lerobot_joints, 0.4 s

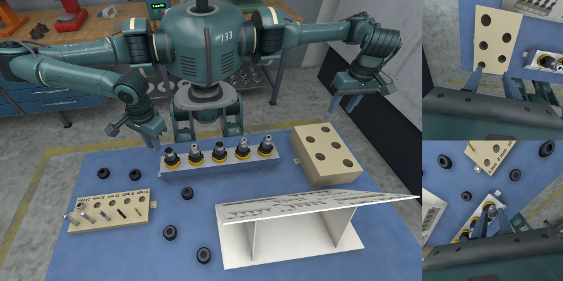R joints 115 56 -108 130 -78 84 -71, 338 -202 196, 0 -1 -100, -62 -79 0, 23. L joints 101 91 -84 123 100 -105 29, 316 397 237, 0 0 -100, -8 -100 0, 46. Torso joints 424. Base. Camera 760 -64 690, -64 6 -77, 13 99 -3
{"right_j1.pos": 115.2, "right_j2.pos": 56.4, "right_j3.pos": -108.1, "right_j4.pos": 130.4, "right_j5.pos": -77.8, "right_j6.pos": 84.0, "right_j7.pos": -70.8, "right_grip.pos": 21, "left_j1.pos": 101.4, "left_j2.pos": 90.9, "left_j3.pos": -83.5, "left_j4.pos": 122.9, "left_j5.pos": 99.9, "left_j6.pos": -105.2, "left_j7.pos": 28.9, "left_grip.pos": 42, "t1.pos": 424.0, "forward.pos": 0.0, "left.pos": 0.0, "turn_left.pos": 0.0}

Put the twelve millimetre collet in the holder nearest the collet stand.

{"right_j1.pos": 113.9, "right_j2.pos": 49.4, "right_j3.pos": -106.2, "right_j4.pos": 132.1, "right_j5.pos": -77.1, "right_j6.pos": 81.6, "right_j7.pos": -62.4, "right_grip.pos": 11, "left_j1.pos": 101.4, "left_j2.pos": 91.0, "left_j3.pos": -83.5, "left_j4.pos": 122.9, "left_j5.pos": 99.9, "left_j6.pos": -105.2, "left_j7.pos": 28.9, "left_grip.pos": 42, "t1.pos": 424.1, "forward.pos": -0.2, "left.pos": -0.2, "turn_left.pos": 0.0}
